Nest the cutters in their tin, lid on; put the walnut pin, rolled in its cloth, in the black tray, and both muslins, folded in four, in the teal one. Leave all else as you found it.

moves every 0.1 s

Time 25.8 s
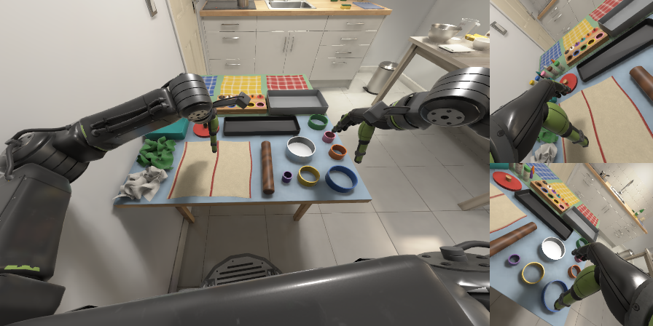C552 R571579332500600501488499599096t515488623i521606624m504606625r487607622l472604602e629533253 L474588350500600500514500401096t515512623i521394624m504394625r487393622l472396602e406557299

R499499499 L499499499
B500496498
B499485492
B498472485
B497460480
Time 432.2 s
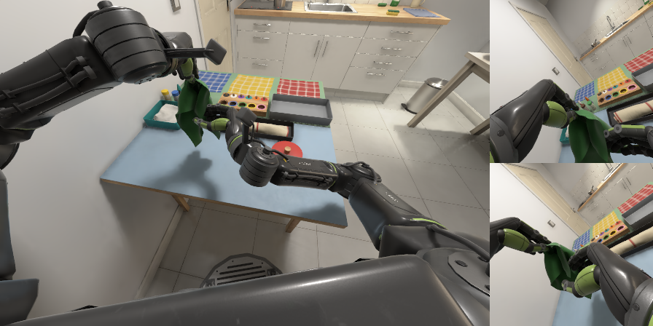C552 R474569343408509539539500592026t515526625i521567626m504567626r488568622l472570609e576597307 L469550358499587550502550414000t512460624i521450625m502450625r487453621l472451609e399544291

Rt500506500i500493500m500494500r500495500l500495500e501497502
R500498501t500505500i500493500m500494500r500495500l500494500
R500498502t500505500i500493500m500494500r500495500l500494500
R500498503t500505500i500493500m500494500r500495500l500494500
R500498503t500505499i500493499m500494499r500495500l500494500
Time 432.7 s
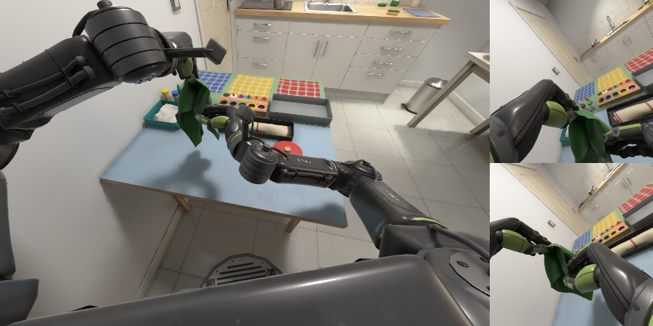C552 R474568345408509539539500592007t515534625i521556626m504557626r488560622l472561609e576596308 L469550358499587550502550414000t512460624i521450625m502450625r487453621l472451609e399544291

R501498502t500505500i500492499m500494499r500495500l500494500
R501499501t500505500i500493499m500494500r500495500l501494500
Ri500495499m500495500r500495500l501494500
Rt500506500i500495499m500495500r500495500l500494500
Rt500507500m500495500r500495500l500495500
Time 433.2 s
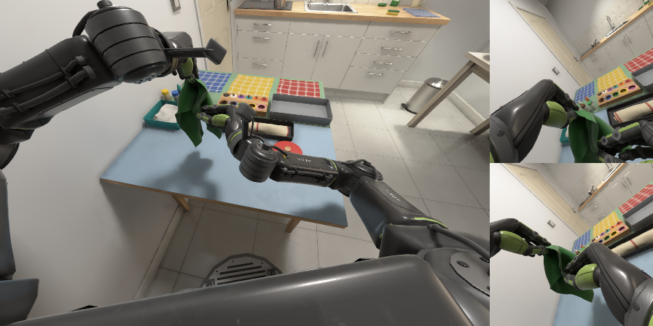C552 R474568345408509539539500592000t515538625i522551626m504550626r488553622l472552610e577596308 L469550357499586550502550414000t512460624i521451625m502450625r487453621l472451609e399544291

Rt500509499r500494500
Rt501509497i499495498m500498499
Rt503526489i498486494m500494496
Rt505540480i497479490m501490494
Rt507545475i495477488m501489494
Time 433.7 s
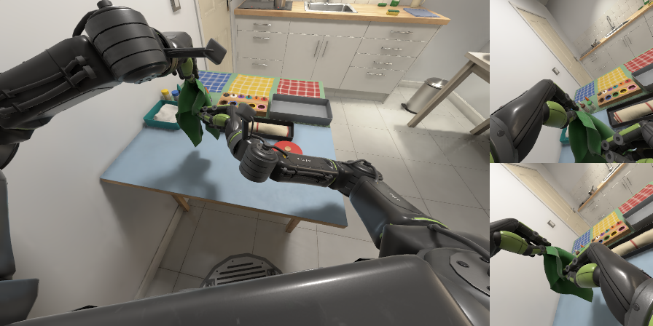C552 R474568345408509539539500592000t512546624i523546624m502547625r488547622l472549610e577596308 L469550357499587550502550414000t512460624i521451625m502450625r487453621l472451609e399544291

Rt507540476i494480489
Rm503488493
Rt508535478i496479488
hold
hold
hold
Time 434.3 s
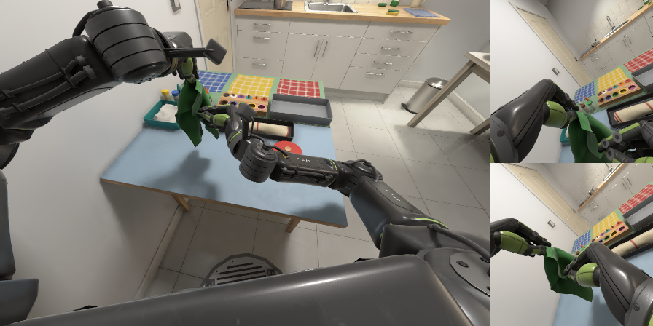C552 R474568345408509539539500592000t512549623i522546624m503549626r488547622l472549610e577596308 L469550357499587550502550414000t512460624i521451625m502450625r487453621l472451609e399544291

hold
R501499499
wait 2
R501499499
R502499499 L499499499500500499500
R503498498500500498500 L498499498500500498500
R505497497501500496500 L497500498499501496500
